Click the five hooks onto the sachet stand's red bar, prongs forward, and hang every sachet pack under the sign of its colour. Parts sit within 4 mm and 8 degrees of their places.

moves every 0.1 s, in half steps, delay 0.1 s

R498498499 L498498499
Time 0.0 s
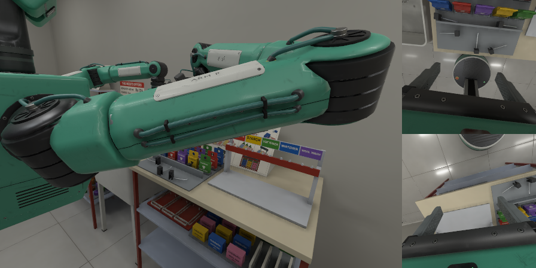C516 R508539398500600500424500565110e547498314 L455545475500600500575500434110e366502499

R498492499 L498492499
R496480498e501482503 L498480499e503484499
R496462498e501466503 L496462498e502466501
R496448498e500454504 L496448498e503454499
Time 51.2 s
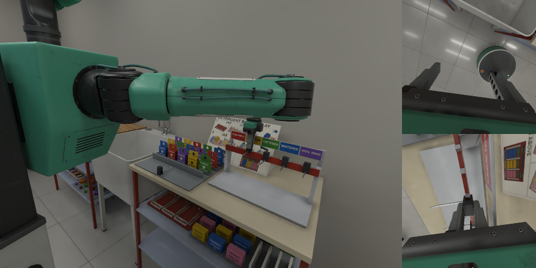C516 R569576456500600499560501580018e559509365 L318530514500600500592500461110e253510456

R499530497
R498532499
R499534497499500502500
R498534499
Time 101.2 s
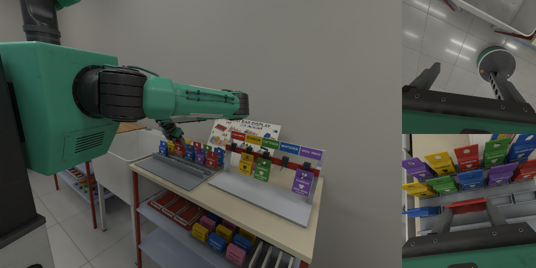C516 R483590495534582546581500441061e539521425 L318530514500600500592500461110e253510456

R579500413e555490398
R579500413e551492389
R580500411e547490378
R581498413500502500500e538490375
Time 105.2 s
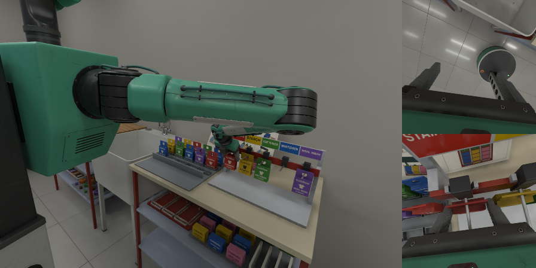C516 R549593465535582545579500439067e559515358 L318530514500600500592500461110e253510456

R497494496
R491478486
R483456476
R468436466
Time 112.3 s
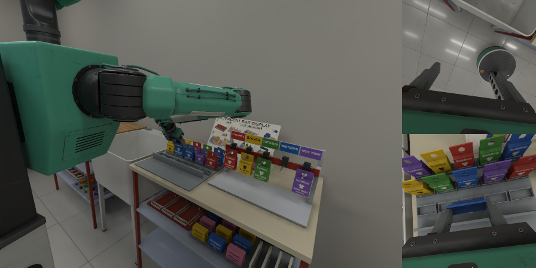C516 R482589493534582546580500440062e540519424 L318530514500600500592500461110e253510456

R582500416e555488393
R581500418e549488388
R581498418e542490380
R583498419e535492372
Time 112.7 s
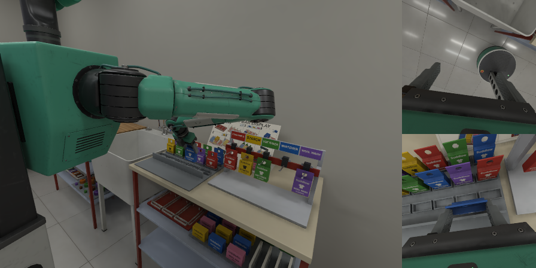C516 R501590474534582546580500440062e553517401 L318530514500600500592500461110e253510456

R584498420e527488365
R587500423e518488361
R590500427500502500500e506492361
R590500430e497494363
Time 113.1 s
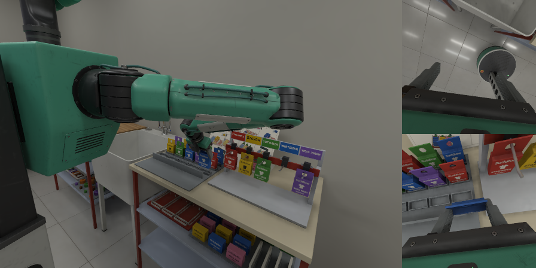C516 R518590458534582546580500440062e559515372 L318530514500600500592500461110e253510456

R592498431
R593498433
R595498434
R593498433
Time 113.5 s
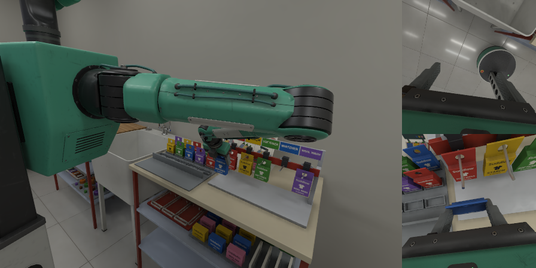C516 R538590444535582546580500440062e556514343 L318530514500600500592500461110e253510456

R593498433
R593500433
R595498434e457502422
R593498433e460504430
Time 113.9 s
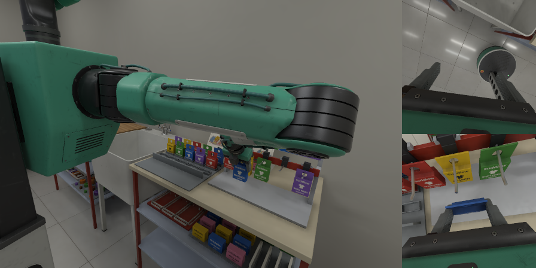C516 R558590431535582546580500440062e548513321 L318530514500600500592500461110e253510457

R593498433e463502440
R590500434
R587498437
R570498451501502498500
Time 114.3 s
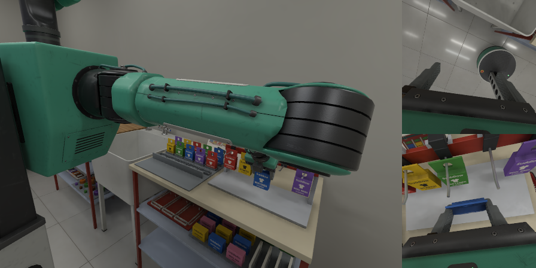C516 R577590417535582546580500440062e541514308 L318530514500600500592500461110e253510457

R550498465
R524498481
hold
R498498499
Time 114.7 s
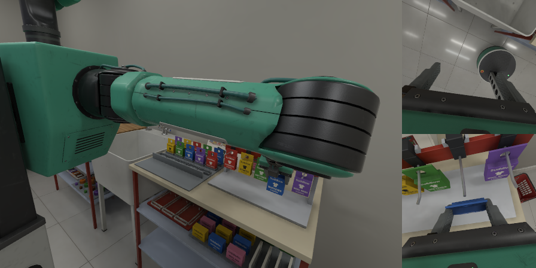C516 R586590411536582545579500439062e538512304 L318530514500600500592500461110e253510457

hold
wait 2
R496498500
hold
hold
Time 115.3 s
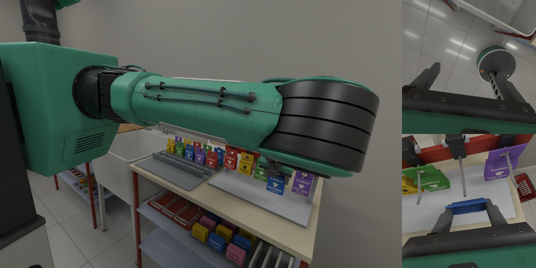C516 R586590411536582545579499439062e538512304 L318530514500600500592500461110e253510457

hold
R507498508
R517500520
R524502528
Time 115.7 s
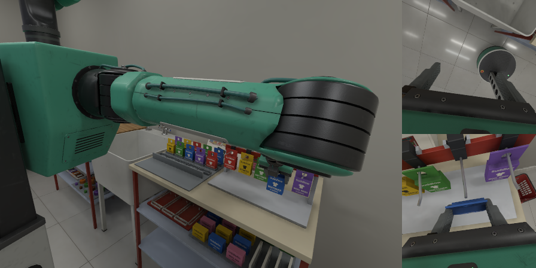C516 R586590413536582545579499439062e538512305 L318530514500600500592500461110e253510457

R525504531
R527502534502500501500
R530500538
R532500539500500500500
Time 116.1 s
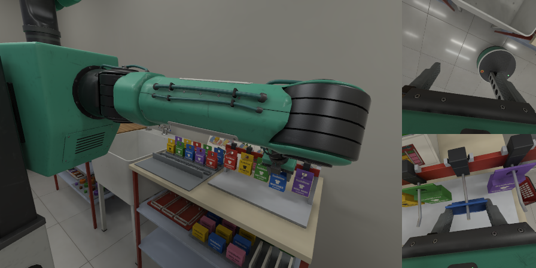C516 R592591420535582546579500439062e543513312 L318530514500600500592500461110e253510457

R528500537
R522504527
R514506516
R505504507
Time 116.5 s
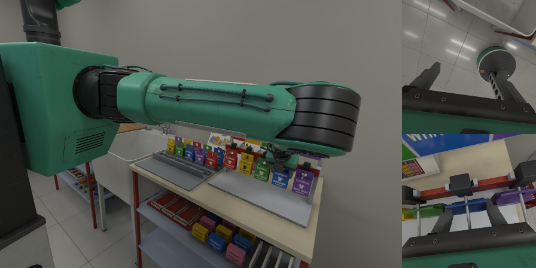C516 R598592427535582546579500439062e548513320 L318530514500600500592500461110e253510457

hold
hold
hold
R498498499500500500505
hold
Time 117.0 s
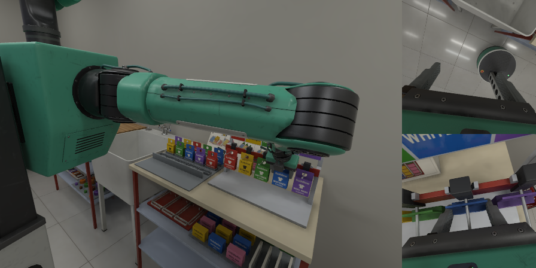C516 R598593427535582546579500439062e549513322 L318530514500600500592500461110e253510457

hold
hold
R497496496
R491480486
R481458476
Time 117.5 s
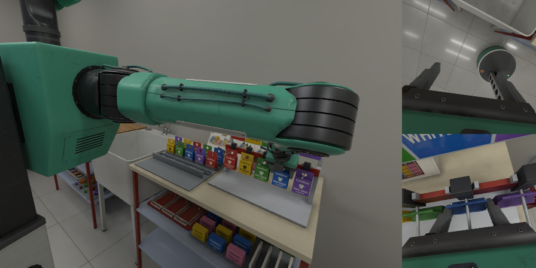C516 R598592427535582546579500439067e549513322 L318530514500600500592500461110e253510457

R468436466e470504449
R457426466500500500503e465508446
R441440492
R429462529
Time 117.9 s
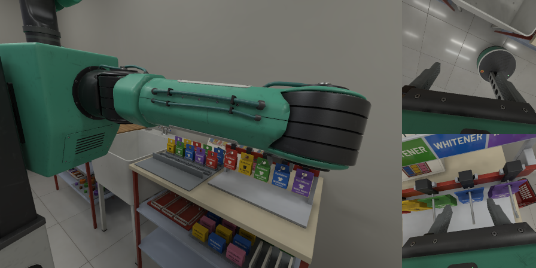C516 R591579421535582546579500439070e543514312 L318530514500600500592500461110e253510457

R420486555
R416496571500498500500
R412500574
R412500574
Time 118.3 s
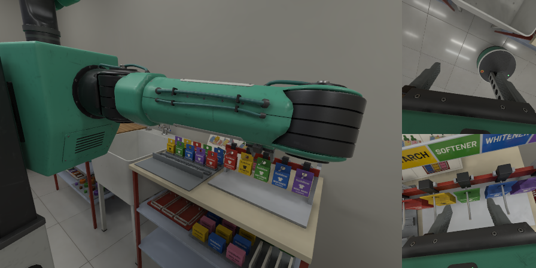C516 R574577434535582546580500440070e546513316 L318530515500600500592500461110e253510457

R412500574
R412500574
R411500576500498500500
R411498576e532498607
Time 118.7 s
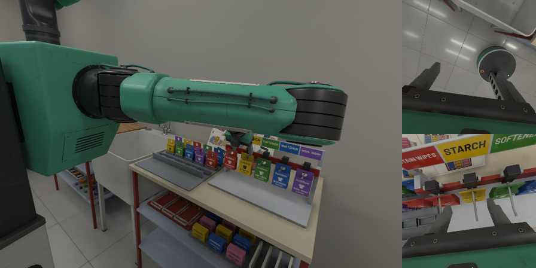C516 R556577450535582546580500440070e553513333 L318530514500600500592500461110e253510457

R412498574e526494615
R411498576e518494622
R415506573e511500623
R415514573499498502500e504506623
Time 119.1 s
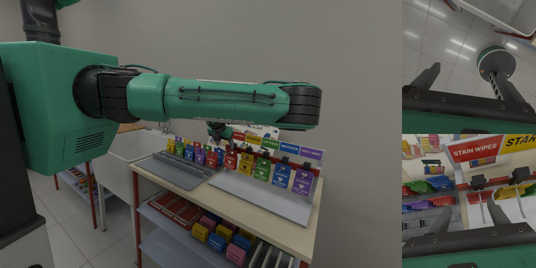C516 R538577466535582546580500440070e559512356 L318530514500600500592500461110e253510457

R424538564e497514615
R440560550500498500500e489526600
R459564531e490524571
R478550516e491524543
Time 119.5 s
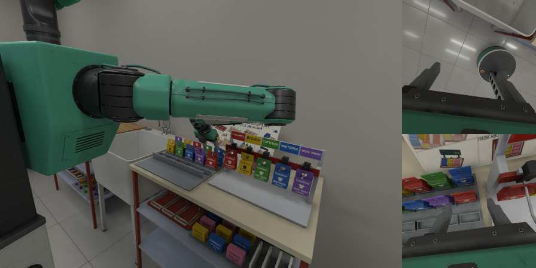C516 R523586479534582546581500441070e558515379 L318530515500600500592500461110e253510456

R491526504e495516518
Re500504504
hold
R501500498
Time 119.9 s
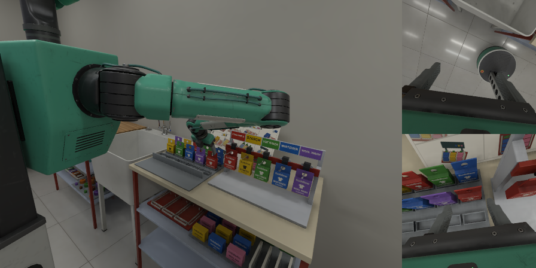C516 R521592480534582546581500441070e557518385 L318530514500600500592500461110e253509456

R502500501
R508514506
R514528512
R519538516
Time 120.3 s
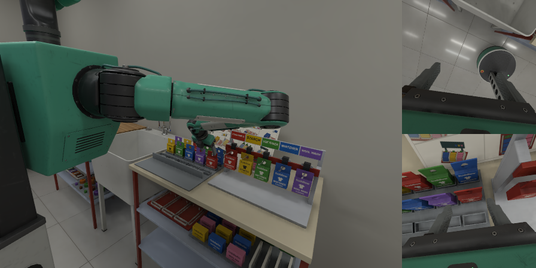C516 R522593481534582546581500441070e557518385 L318530514500600500592500461110e253510456

R518538521
R517536520
R514532516
R513528514
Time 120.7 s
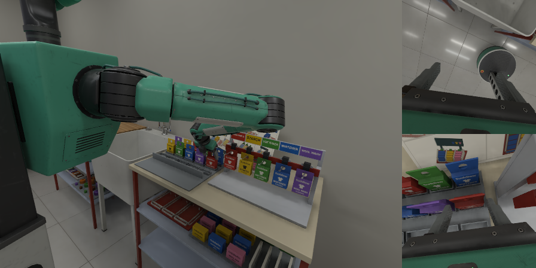C516 R526602486534582546581500441070e556522388 L318530515500600500592500461110e253510456

R511524513e495504518
R507512508e496498516
R504502502e498498508
Re499502502
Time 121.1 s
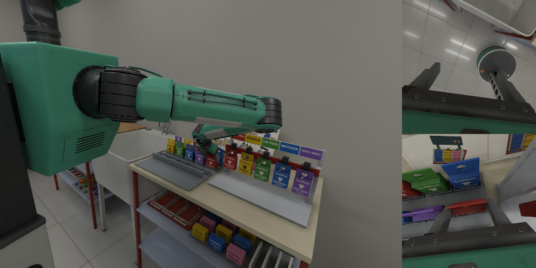C516 R528606488534582546581500441070e555523391 L318530514500600500592500461110e253510456

R499498497500500500497
hold
R499498497500500500497
hold
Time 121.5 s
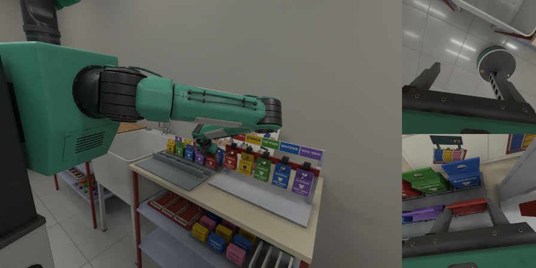C516 R528606488534582546581500441064e555523391 L318530514500600500592500461110e253510456

R501498498502502501497
hold
R501500498500500500497
hold
hold
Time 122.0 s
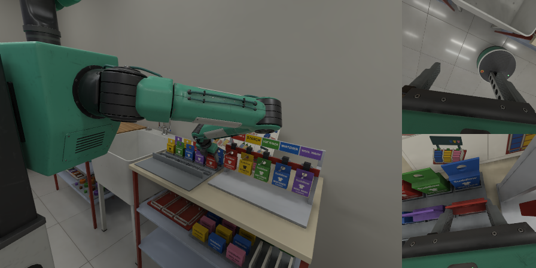C516 R528606488534582546581500441061e555524391 L318530514500600500592500461110e253510456

R500498496500500500496
R500498496500500500508
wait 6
R501498498
hold
hold
R502480496
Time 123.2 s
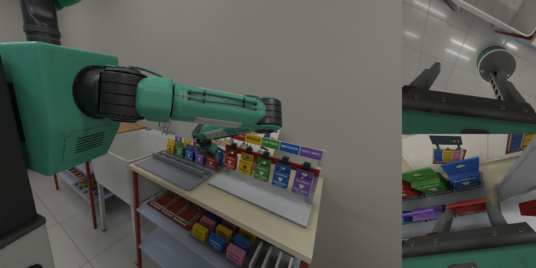C516 R528606488534582546581500441061e555523391 L318530514500600500592500461110e253510456

R499458493
R494436486
R489426474
R479438453e509476466
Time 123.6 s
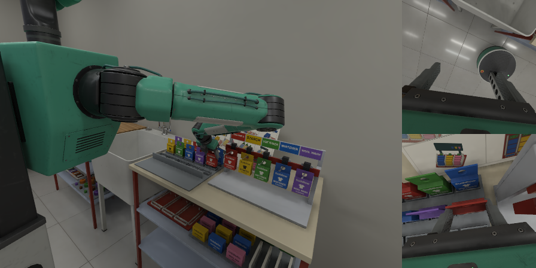C516 R527599487534582546581500441061e556521388 L318530514500600500592500461110e253510456

R469462430e508484459
R463484411e509494448
R467496402500502500500e508500441
R497500402e506502420
